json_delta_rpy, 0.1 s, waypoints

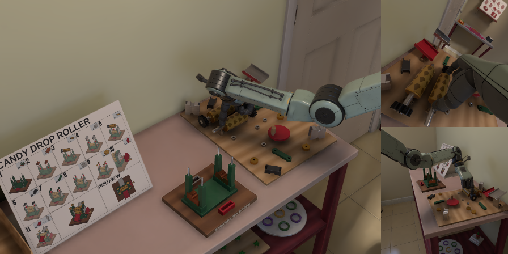R 732 65 60, 12 -2 -99, -15 -99 0, 60, tips 19 2 149, 19 111 150, 8 52 82, -14 48 73. Base. Camera -197 1321 1358, 51 -56 -66, -74 -67 0

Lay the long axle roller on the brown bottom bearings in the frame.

{"arm": {"position": {"x": -0.5, "y": -0.1, "z": -2.7}, "rotation": {"roll": -0.1, "pitch": 0.5, "yaw": -0.8}, "grip": 0.40, "thumb": {"thumb_x": 2.1, "thumb_y": 44.7, "thumb_z": -5.1}, "index": {"index_x": 4.0, "index_y": -44.8, "index_z": -4.9}, "middle": {"middle_x": 0.0, "middle_y": 0.0, "middle_z": -1.4}, "ring": {"ring_x": 0.0, "ring_y": 0.4, "ring_z": -1.1}}, "base": {"forward": 0.6, "left": 0.0, "turn_left": 0.0}}
